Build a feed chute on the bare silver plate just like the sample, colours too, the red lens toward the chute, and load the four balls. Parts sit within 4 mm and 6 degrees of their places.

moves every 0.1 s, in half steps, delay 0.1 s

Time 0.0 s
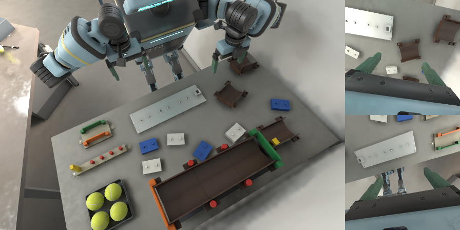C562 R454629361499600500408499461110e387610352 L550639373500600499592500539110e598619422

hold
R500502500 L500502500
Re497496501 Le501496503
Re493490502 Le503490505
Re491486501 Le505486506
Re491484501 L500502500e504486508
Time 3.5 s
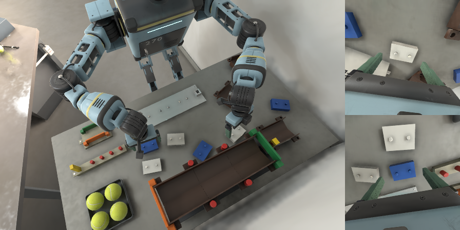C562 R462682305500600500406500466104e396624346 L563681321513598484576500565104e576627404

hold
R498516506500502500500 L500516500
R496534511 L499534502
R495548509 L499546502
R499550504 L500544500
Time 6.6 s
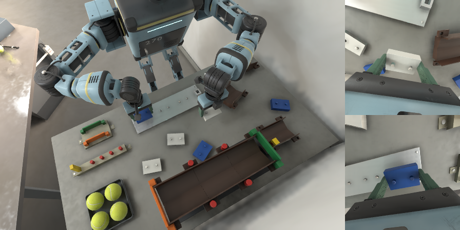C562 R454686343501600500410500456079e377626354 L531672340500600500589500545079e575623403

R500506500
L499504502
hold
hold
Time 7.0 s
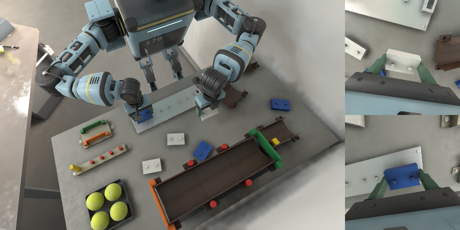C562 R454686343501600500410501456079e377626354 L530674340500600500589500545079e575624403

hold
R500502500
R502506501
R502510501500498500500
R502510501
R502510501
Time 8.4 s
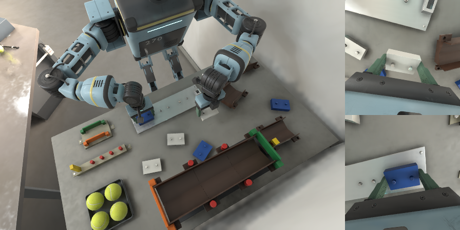C562 R454693343501600500411501455079e378629353 L531674340500600500589500545079e575624403

R500506500
hold
hold
R500502500501500498515
R500500500
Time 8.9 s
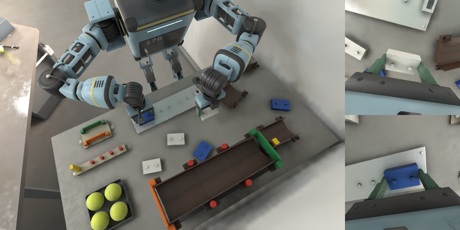C562 R454693343500600500411500455080e378629353 L531674340500600500589500545079e575624403

hold
hold
hold
R500496500 L497500501
R499476502 L481500507
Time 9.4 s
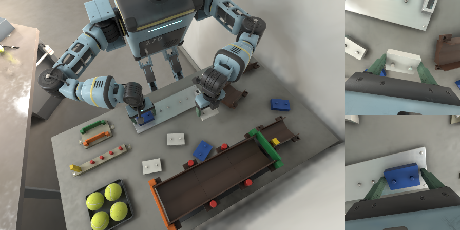C562 R454693343501600500411501455094e378629353 L531674340500600500589500545079e575624403

R498450499 L458502512499500497500
R489422495 L435504521495500496500
R473408487 L416506528491500495500
R445418474499500502500e456464526 L404508533489500495500
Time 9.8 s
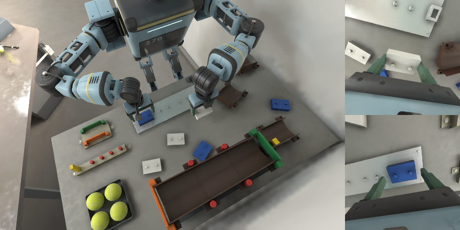C562 R453680343501600500411501455094e375624355 L520675344502600497589500545079e571624401

R420440462e444474539 L399508534489500495500e452492479
R404468453e440490546 L399508534489500496500
R399488448 L400510532489500496500
R400506450 L402516532489500495500
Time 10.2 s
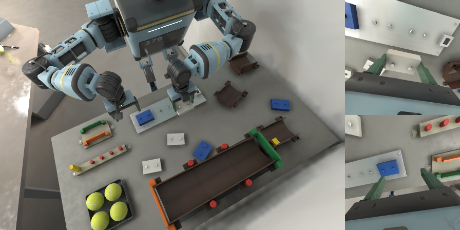C562 R435669334500600500411500455094e362621364 L498676351506599488589500545079e559623396

R411514455 L408520532489500495500
R436522470499500502500 L427524525492500498500
R466524483 L448530517496500499500
R488516492 L474526509
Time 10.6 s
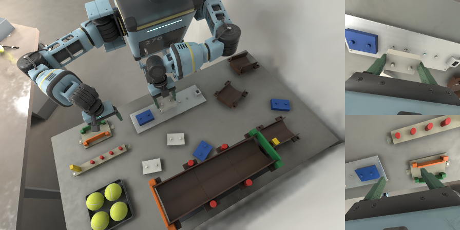C562 R419672326500600501411500455094e356623371 L480681357509598482589500545079e546625393

L493518502
L502510501
hold
L500500500
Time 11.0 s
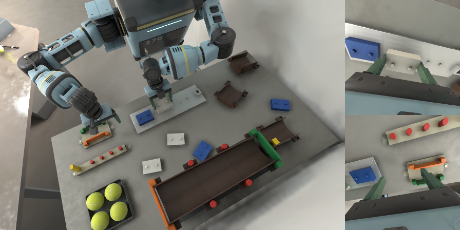C562 R418674325500600500411500455094e356623371 L478685357509598482589500545079e545626393

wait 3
R500500500500500500510 L501502498
L501504498
L501506498
L501508496
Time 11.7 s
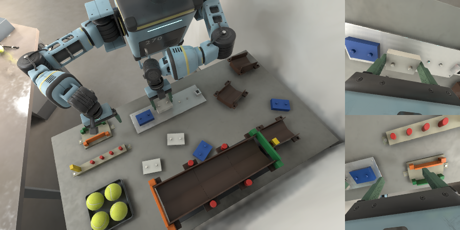C562 R418674325500600500411500455104e356623371 L478686357509598482589500545079e545627393

L501508496
L503508497
L503508497
L503508497
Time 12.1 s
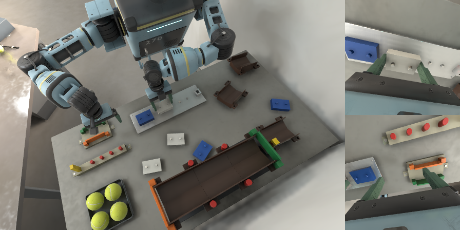C562 R418674325500600500411500455104e356623371 L479687356509598482589500545079e546628393

L501508498
L501510498
L500510500
L500510500
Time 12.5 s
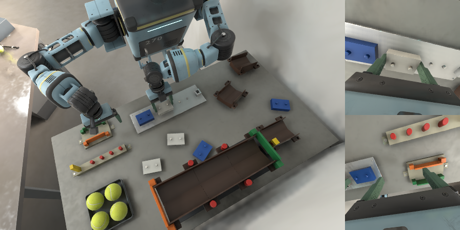C562 R418674325500600500411500455104e356623371 L479689356509598482589500545079e545628393

L500512500
L500516500
L501518498
hold
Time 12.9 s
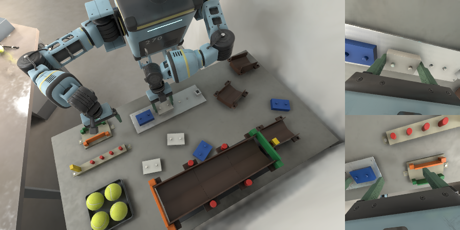C562 R418674325500600500411500455104e356623371 L479691356509598482589500545079e545630393

hold
L501502498500500500515
L501500498
hold
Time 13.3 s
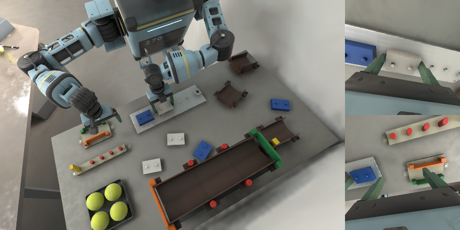C562 R418674325500600500411500455104e356623371 L479692356509598482589500545094e545630393

hold
hold
R504500499 L500496500
R524500497 L500478500
R549500497500498500500 L504454501
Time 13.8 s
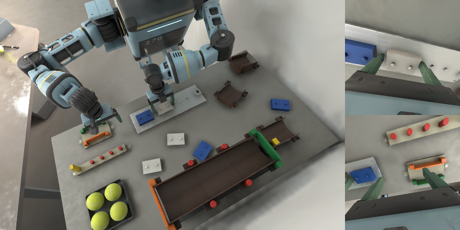C562 R420674325500600500411500455104e357623369 L479690356509598482589500545094e545629393

R580500493499494497500 L519430500500494500500
R602500490495490494500e561494446 L540416498500486500500
R614500490494486494500e572494443 L573428495497472501500
R618498491494484494500e580496445 L602450496497458501500
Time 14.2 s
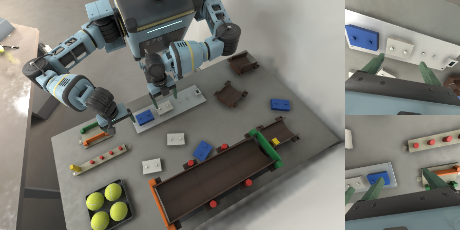C562 R437674323502600498413501450104e366622361 L485676356510598482585501552094e549623394

R623498490494484494500e585496449 L616470497496446501500
R621502489494484494500e592498453 L620488498496440501500
R619504489494482494500e592502460 L620500498497436503500
R619500487492482493500e597500465 L621500496496436505500
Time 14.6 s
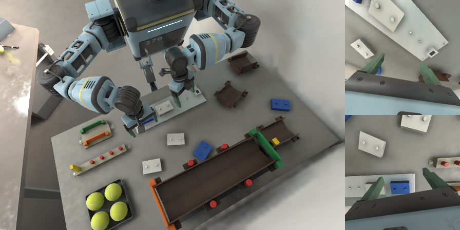C562 R466674321507600494421502438104e389622348 L514670355516597485552505585094e572619401

R621502489492484493500e594500473 L620502498497436503500
R621502489492484493500 L620500498497436503500
R619504489491484495500 L618500497496438505500
R616506490493484496500 L618500497496438507500
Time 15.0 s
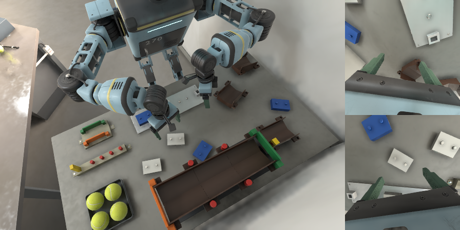C562 R493674319512599489430501429104e411622343 L540670355518598490506508599094e587620411

R612510491493488496500 L618500497496436507500
R599514491495492496500 L618500499496436507500
R568518492497494497500 L618500499498438508500
R537518495 L616500497498438508500
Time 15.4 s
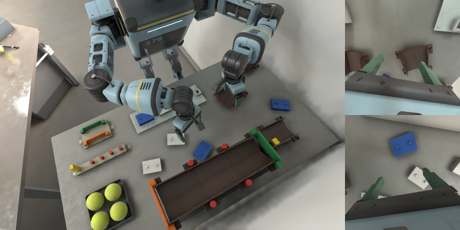C562 R514677317515598487435500424104e431624344 L566670355515599496459510591094e598622422

R513512498 L614502496498436508500
R503504499 L616500497497438510500
L616500497497438510500
L616502497497438510500
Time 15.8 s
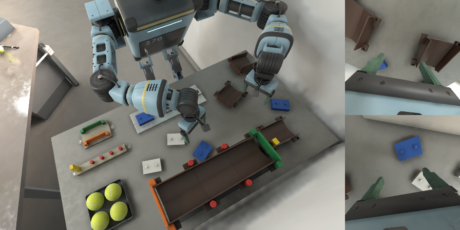C562 R515679317515598487436500424104e432625345 L588670354509600500425507566094e602623428

L614508496497442510500
L613514495497448510500
L600524496498464508500
L583534497499478504500
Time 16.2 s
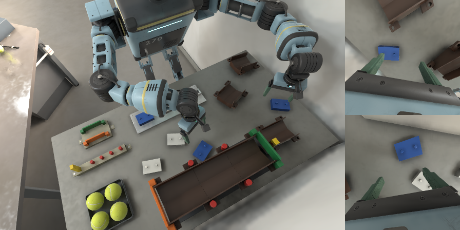C562 R515679317516598487436500424104e432625344 L613672354501600500404501529094e604625430

L551536497
L520530496499498497500
L505516497
hold
